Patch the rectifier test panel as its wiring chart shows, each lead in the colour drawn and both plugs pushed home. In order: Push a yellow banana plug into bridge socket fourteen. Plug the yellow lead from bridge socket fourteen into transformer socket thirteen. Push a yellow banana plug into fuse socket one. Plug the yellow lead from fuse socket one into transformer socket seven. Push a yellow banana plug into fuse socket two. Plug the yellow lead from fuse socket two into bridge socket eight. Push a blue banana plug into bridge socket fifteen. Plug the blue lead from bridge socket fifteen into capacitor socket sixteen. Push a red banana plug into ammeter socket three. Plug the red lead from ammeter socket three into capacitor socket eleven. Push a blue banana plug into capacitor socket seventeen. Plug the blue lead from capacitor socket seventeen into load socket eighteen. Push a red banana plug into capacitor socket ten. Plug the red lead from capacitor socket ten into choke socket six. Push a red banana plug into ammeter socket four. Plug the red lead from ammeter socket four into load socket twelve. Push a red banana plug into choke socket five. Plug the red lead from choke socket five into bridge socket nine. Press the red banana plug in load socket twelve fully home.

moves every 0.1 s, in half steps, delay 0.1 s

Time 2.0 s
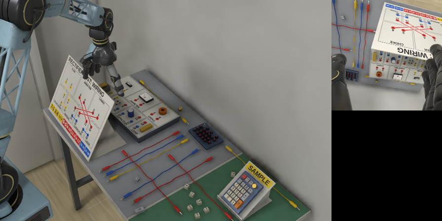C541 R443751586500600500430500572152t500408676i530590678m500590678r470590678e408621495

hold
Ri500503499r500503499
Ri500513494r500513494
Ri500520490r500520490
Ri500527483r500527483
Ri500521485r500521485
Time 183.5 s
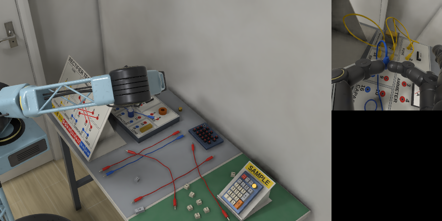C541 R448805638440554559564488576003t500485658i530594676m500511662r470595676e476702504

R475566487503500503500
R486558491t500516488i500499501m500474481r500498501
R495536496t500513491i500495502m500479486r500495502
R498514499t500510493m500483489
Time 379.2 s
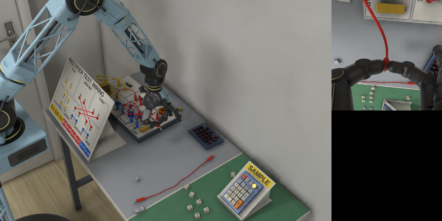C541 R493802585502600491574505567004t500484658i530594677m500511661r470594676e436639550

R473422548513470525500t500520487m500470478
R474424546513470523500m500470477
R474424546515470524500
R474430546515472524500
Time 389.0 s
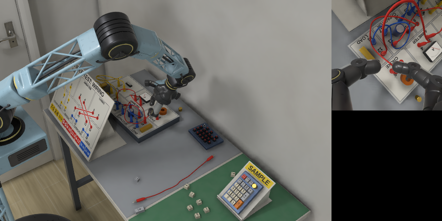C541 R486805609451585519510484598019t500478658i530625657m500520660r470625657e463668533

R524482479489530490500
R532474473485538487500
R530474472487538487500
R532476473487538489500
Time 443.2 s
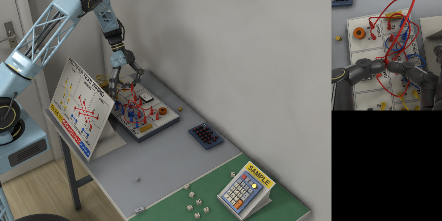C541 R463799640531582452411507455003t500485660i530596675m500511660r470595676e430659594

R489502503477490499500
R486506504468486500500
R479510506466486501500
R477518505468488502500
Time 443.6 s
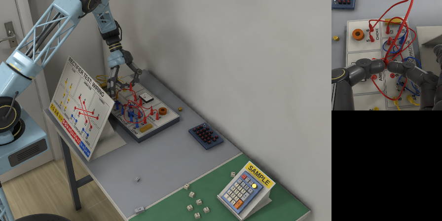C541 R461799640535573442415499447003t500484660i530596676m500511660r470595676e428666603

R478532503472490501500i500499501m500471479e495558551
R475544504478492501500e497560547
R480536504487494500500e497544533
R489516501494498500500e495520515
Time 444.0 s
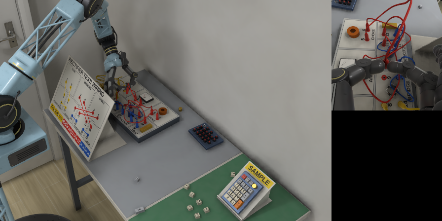C541 R456806641538563432419488443002t500484660i530595676m500510660r470595676e427676612

hold
hold
hold
R500500500
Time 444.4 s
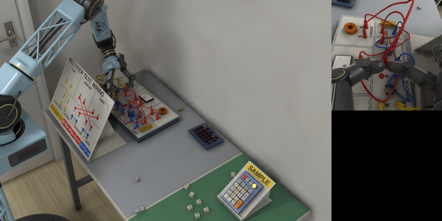C541 R456807641539562432419487443002t500484660i530595676m500510660r470595676e427677612

R500504500
R501516503
R501526503
R503532503
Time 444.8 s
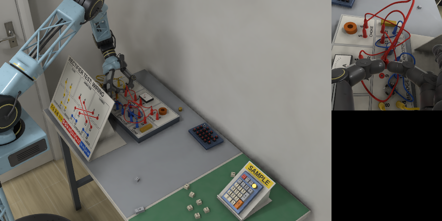C541 R456809642539562432419487443002t500484660i530595676m500510660r470595676e427679613

R504532501
R504532501t500521483m500472480
R501526503
R500516500t500522484m500470478
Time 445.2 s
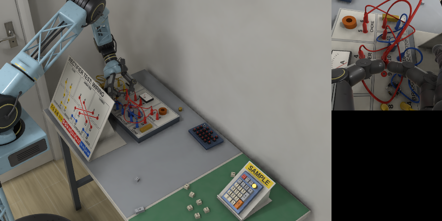C541 R456815642538562432419487443003t500484660i530595676m500511660r470595676e428684616

hold
hold
hold
hold
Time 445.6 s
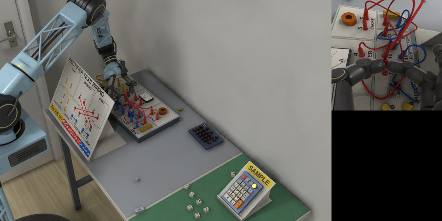C541 R456816642539562432419487443002t500484660i530595676m500510660r470595676e428684616

R500500500500500500500
hold
hold
hold
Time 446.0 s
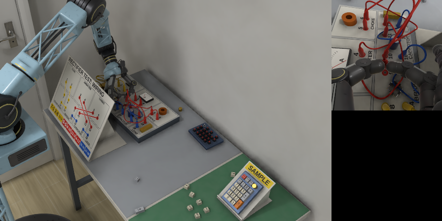C541 R456816642539562432419488442002t500484661i530595676m500509659r470595676e428684616

hold
hold
R499504497512500496500
R497506497522500491500
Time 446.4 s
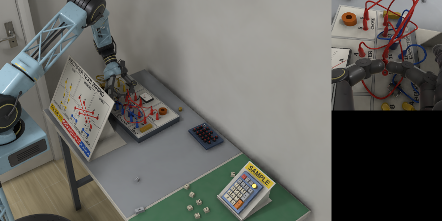C541 R456816642539562432419488442002t500484661i530595676m500509659r470595676e428683615

R495506496527500490500
R494508498523500493500
R496508499514502496500
R498508499
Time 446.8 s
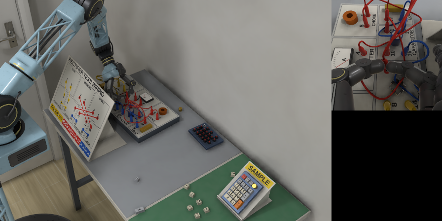C541 R455818642543570443419503442002t500484661i530595676m500509659r470595676e427677612

R500508500502500501500
R500508500
R500504500
hold
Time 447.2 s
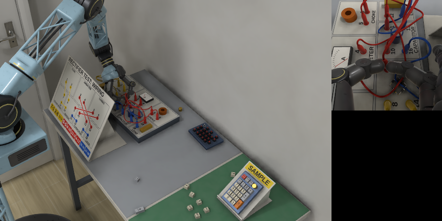C541 R455820642543571444419504442002t500484661i530595676m500509659r470595676e427677612

hold
hold
hold
R496500501503500503500
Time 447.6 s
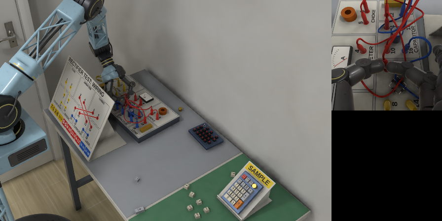C541 R455820642543571444419504442002t500484661i530595676m500509659r470595676e427677612

R491500503506500506500
R491504501511500512500e522486473
R491510501516500516500e531484464
R497512497519500519500e536482455
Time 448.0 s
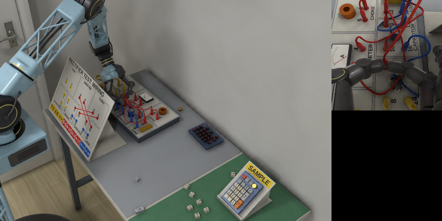C541 R454820642540576448419503442002t500484661i530595676m500509659r470595676e430675608

R497516497521500520500e535484453
R499518497516500516500
R501522498511500512500
R501526498
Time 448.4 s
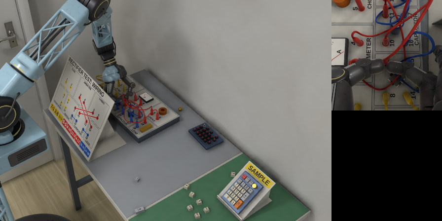C541 R454822643531585458418501442002t500484661i530595676m500509660r470595676e435672601

R501528498
hold
hold
R499522496
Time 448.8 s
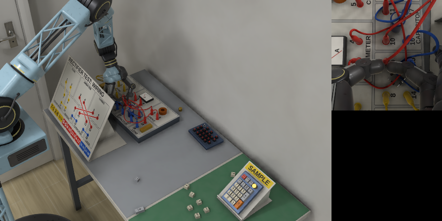C541 R454823643530586459418501442002t500484660i530595676m500510659r470595676e436672601

hold
hold
R500524494
R500526494
R499526491
R499528491
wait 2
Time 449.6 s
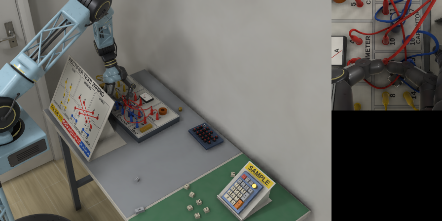C541 R453823643531586460419502442003t500483660i530595676m500510659r470595676e436672601

hold
hold
hold
hold
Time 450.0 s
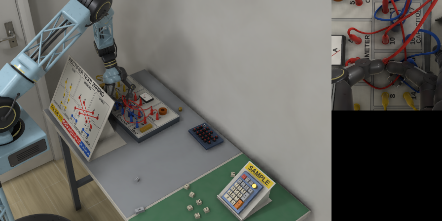C541 R453824643530586459419501442003t500483660i530595676m500510659r470595676e436673601

hold
R502512494
R501506496
R503502499t500518488i500508496m500478486r500507496
R503498499t500510494i500517491m500491495r500519489
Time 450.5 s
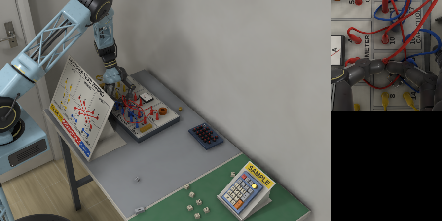C541 R453824643530586459418501442003t500483660i530596676m500509659r470597675e436673601

R503496499t500500497i500521487m500505500r500522487
R503494499t500503498i500518488m500503501r500517489
R502494501t500499498i500514489m500506501r500513490
R500494500t500499499i500509492
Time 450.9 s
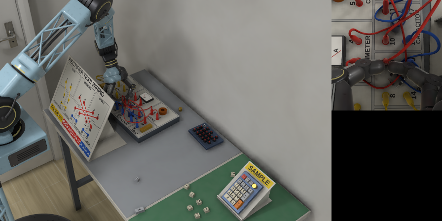C541 R454823643529586459418500442004t500484658i530620661m500512660r470620661e436672600

R497482501t500495499m500508501
R497468501t500497499m500504500
R497452501t500495500i500501499m500507500
R499442502t500496501m500507500
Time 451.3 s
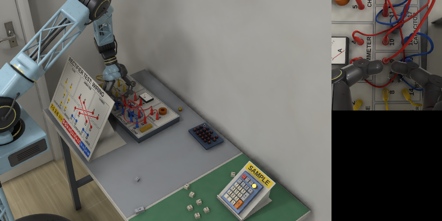C541 R453818643529586459418500442015t500481657i530624657m500519660r470624657e435668598

R499432504m500502500e490458473
R496430505m500499500e490460473
R497452503
Rm500498500
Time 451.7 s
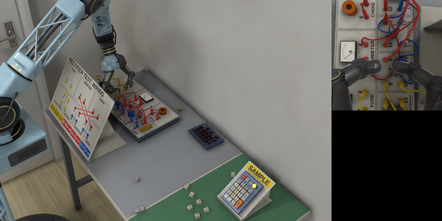C541 R453805644529587459419501442020t500478658i530624657m500521660r470624657e432660594

hold
hold
hold
R525488475503504505500
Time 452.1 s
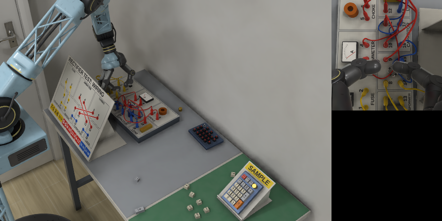C541 R453805644529586459418500442019t500477658i530624657m500520660r470624657e432660594

R553478450504510512500
R570476429506514515500
R567488427503514516500
R560500427503512516500
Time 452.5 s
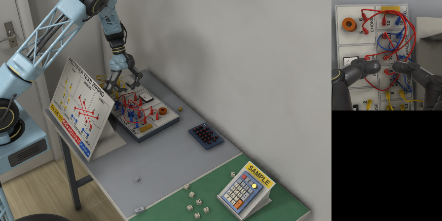C541 R464801632519590460414494448019t500477658i530624657m500520660r470624657e439656581

R559506425504512514500
R553516425503512511500e542508438
R545524435501510511500
R534536448
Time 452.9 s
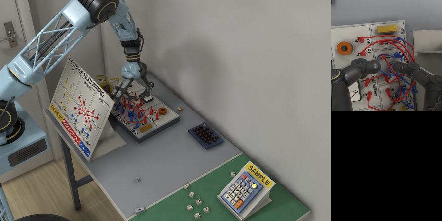C541 R475805617506591460411487456019t500477658i530624657m500520660r470624657e447658569

R527540458501504504500
R513546473
R509542486
R502528494
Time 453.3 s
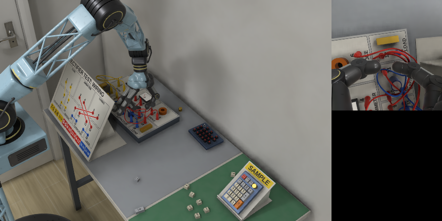C541 R478813612504592460411486457019t500477658i530624657m500520660r470624657e452662567

R501510498
hold
hold
hold
R500512500
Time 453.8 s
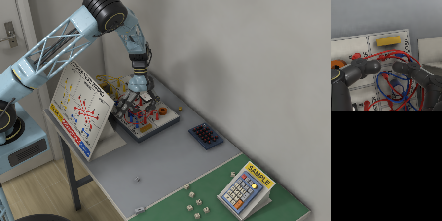C541 R478814612505592460411486457019t500477658i530624657m500520660r470624657e452663567

R501524503
R501530503
R501528503
R500524500
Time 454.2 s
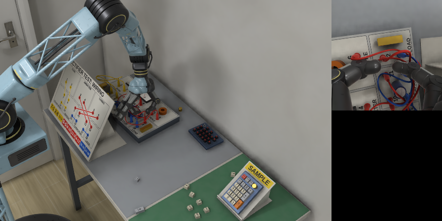C541 R478818612505592460411486457019t500478658i530624657m500520660r470624657e454667569

R501522498
R501520496
R502516494
R501510496
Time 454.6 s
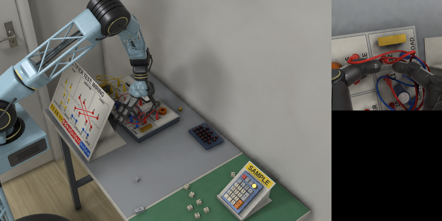C541 R478822612505592460411486457019t500478658i530624657m500520660r470624657e455669570

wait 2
Rm500501499
hold
Rt500503500m500496500
R498502499t500505500
hold
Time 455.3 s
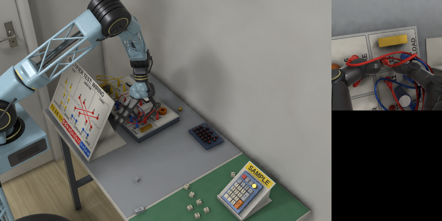C541 R479823611505592461411486457016t500479658i530624657m500518660r470624657e455669570

Rt500504500m500495500
R500504500t500504500m500495500
R500506500m500495500
R500510500t500499500m500495500
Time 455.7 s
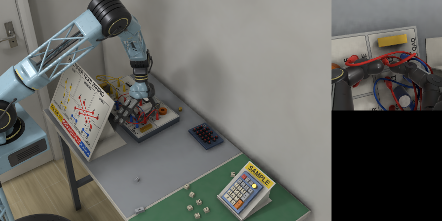C541 R478823611505592460411486457006t500483658i530624657m500513660r470624657e455670570

R501510498t500500499m500499499
R501510498t500508495i500498503m500488493r500498502
R502510501t500515491i500495504m500478485r500495504
R500508500t500520488i500493506m500471480r500491507
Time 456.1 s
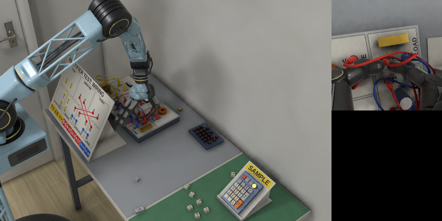C541 R479825611505592460411486457005t500483658i530624658m500511659r470624658e455670571

Ri500492506r500492506
Ri500492506m500471479r500492506
Rt500520487i500492506r500492505
Ri500492505m500470479r500492505
